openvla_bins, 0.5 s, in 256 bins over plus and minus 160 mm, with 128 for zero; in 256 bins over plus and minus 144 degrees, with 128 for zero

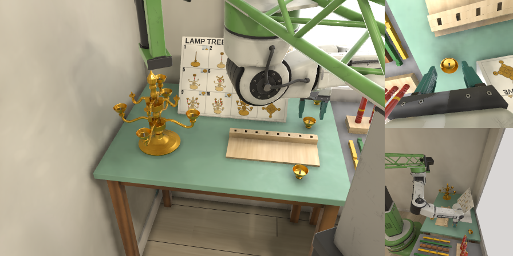R 427 -49 1242, 4 81 59, -98 -9 20, 61. Base. Camera 765, -4 -81 -59

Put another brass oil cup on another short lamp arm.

129 141 139 128 128 128 57 128 128 128
